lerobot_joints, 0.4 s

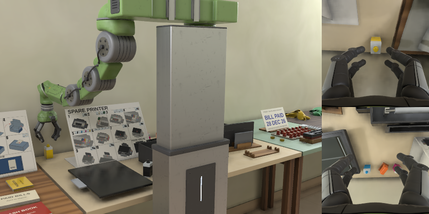R joints 29 -10 83 40 120 148 2, 467 -408 218, 0 0 -100, 0 100 0, 99, tips 19 -58 146, 18 58 146, -18 57 147, -18 -57 146. L joints 9 43 7 45 36 -109 -63, 675 293 108, 10 0 -100, -3 100 0, 48, tips 18 32 146, 18 -32 147, -18 -32 146, -18 32 146. Torso joints 761. Base. Camera -1062 780 567, 81 -55 -17, -56 -83 0
{"right_j1.pos": 28.7, "right_j2.pos": -10.1, "right_j3.pos": 82.7, "right_j4.pos": 40.3, "right_j5.pos": 120.2, "right_j6.pos": 147.7, "right_j7.pos": 1.5, "right_grip.pos": 79, "right_thumb_x.pos": 18.7, "right_thumb_y.pos": -57.6, "right_thumb_z.pos": 146.4, "right_index_x.pos": 18.4, "right_index_y.pos": 57.8, "right_index_z.pos": 146.5, "right_middle_x.pos": -18.4, "right_middle_y.pos": 57.1, "right_middle_z.pos": 146.7, "right_ring_x.pos": -18.4, "right_ring_y.pos": -57.4, "right_ring_z.pos": 146.4, "left_j1.pos": 9.5, "left_j2.pos": 43.4, "left_j3.pos": 6.9, "left_j4.pos": 45.3, "left_j5.pos": 36.0, "left_j6.pos": -109.4, "left_j7.pos": -62.5, "left_grip.pos": 38, "left_thumb_x.pos": 18.2, "left_thumb_y.pos": 32.3, "left_thumb_z.pos": 146.3, "left_index_x.pos": 18.4, "left_index_y.pos": -31.9, "left_index_z.pos": 146.5, "left_middle_x.pos": -18.4, "left_middle_y.pos": -32.0, "left_middle_z.pos": 146.4, "left_ring_x.pos": -18.4, "left_ring_y.pos": 32.3, "left_ring_z.pos": 146.3, "t1.pos": 761.4, "forward.pos": 0.0, "left.pos": 0.0, "turn_left.pos": 0.0}

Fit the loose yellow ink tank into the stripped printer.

{"right_j1.pos": 28.7, "right_j2.pos": -10.2, "right_j3.pos": 82.7, "right_j4.pos": 40.3, "right_j5.pos": 120.2, "right_j6.pos": 147.8, "right_j7.pos": 1.5, "right_grip.pos": 79, "right_thumb_x.pos": 18.7, "right_thumb_y.pos": -58.4, "right_thumb_z.pos": 146.4, "right_index_x.pos": 18.4, "right_index_y.pos": 57.8, "right_index_z.pos": 146.5, "right_middle_x.pos": -18.4, "right_middle_y.pos": 57.5, "right_middle_z.pos": 146.6, "right_ring_x.pos": -18.4, "right_ring_y.pos": -57.7, "right_ring_z.pos": 146.4, "left_j1.pos": 9.6, "left_j2.pos": 46.6, "left_j3.pos": 1.3, "left_j4.pos": 40.0, "left_j5.pos": 30.9, "left_j6.pos": -98.6, "left_j7.pos": -67.8, "left_grip.pos": 38, "left_thumb_x.pos": 18.2, "left_thumb_y.pos": 32.3, "left_thumb_z.pos": 146.2, "left_index_x.pos": 18.4, "left_index_y.pos": -31.6, "left_index_z.pos": 146.5, "left_middle_x.pos": -18.4, "left_middle_y.pos": -31.7, "left_middle_z.pos": 146.4, "left_ring_x.pos": -18.4, "left_ring_y.pos": 32.4, "left_ring_z.pos": 146.3, "t1.pos": 761.5, "forward.pos": 0.0, "left.pos": 0.0, "turn_left.pos": 0.0}
